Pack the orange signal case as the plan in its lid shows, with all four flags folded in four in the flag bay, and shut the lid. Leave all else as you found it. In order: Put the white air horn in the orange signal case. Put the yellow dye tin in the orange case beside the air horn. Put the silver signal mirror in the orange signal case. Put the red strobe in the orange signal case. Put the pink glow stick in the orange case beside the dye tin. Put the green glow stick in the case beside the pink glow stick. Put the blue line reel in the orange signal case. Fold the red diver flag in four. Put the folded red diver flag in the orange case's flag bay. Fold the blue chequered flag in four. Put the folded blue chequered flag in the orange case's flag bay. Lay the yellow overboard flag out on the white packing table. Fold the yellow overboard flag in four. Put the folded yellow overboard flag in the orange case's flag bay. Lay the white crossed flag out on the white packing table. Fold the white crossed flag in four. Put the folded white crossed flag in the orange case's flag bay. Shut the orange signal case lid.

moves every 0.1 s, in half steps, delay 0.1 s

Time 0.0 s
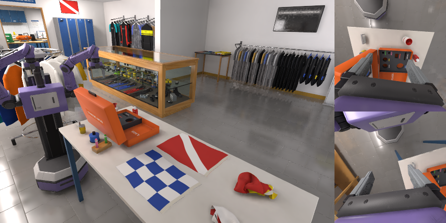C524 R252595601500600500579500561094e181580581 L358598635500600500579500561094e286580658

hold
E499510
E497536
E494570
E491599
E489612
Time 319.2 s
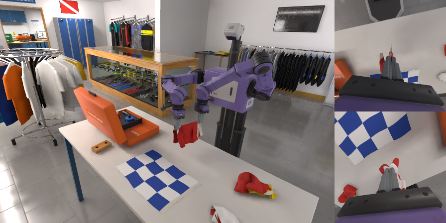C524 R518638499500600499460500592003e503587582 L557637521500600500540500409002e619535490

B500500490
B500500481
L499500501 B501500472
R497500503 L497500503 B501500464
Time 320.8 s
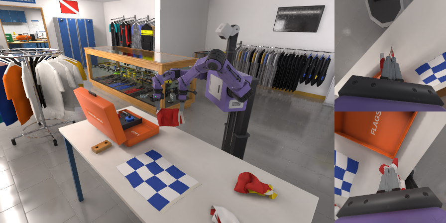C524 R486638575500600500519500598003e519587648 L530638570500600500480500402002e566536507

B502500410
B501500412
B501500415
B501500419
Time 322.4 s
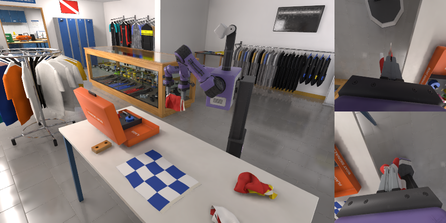C524 R506638660499600500575501566003e580587699 L538637629500600500424500434002e527536560

B529500501
L494502501499500498500 B545500501
L489504505 B556500500
B562500500
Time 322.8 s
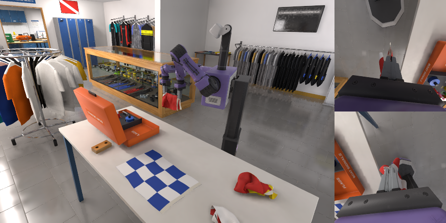C524 R495637664499600500575501566003e571587703 L527637633499600501425500434002e518535564

R495502503499500498500 B563500500
B559500500
B550500500
R505496497 B537500500
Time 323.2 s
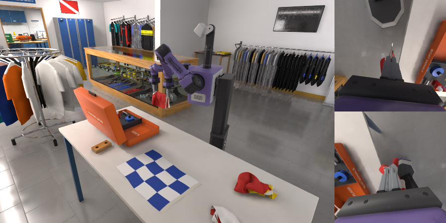C524 R471638677500600500575500566003e549587714 L504638646501600500425500434002e496536575

B521500500
B507500503
B500500510
B499500521
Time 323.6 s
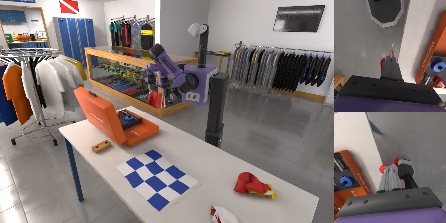C524 R464638680500600499575500566003e539587719 L496638649501600500425500434002e486536580

R500498496 B500500533
L493502499 B501500545
B502500555
L497500497 B502500563
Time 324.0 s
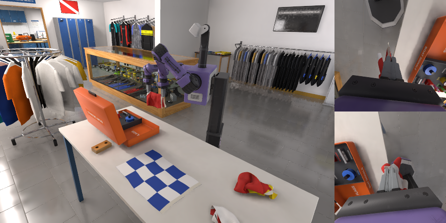C524 R458638668500600500568500573003e531587715 L493638641500600500432500427002e489536573

R502498495 B502500570
Le498504494 B502500576
B502500581
R498500498 B502500584
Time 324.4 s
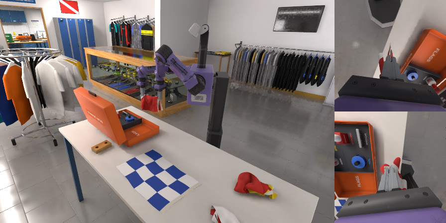C524 R448637643500600500552500585003e510587704 L488637623500600500448500415002e496536556

B502500586
B502500586
B502500584
B502500581
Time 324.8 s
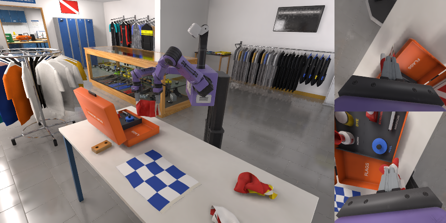C524 R442638610500600500530500595003e488587685 L485638600500600500470500405002e510536537

L502500500 B502500577
B501500571
B501500563
B501500554
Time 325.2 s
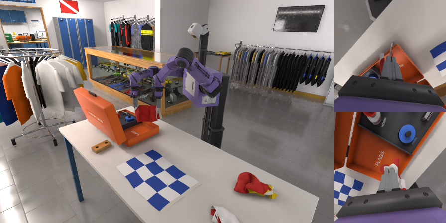C524 R443638581500600500510500600003e472587663 L488638581500600500490500400002e526536524

R501498503 B502500544
R500500504 B501500533
B501500522
L498500504 B500500511
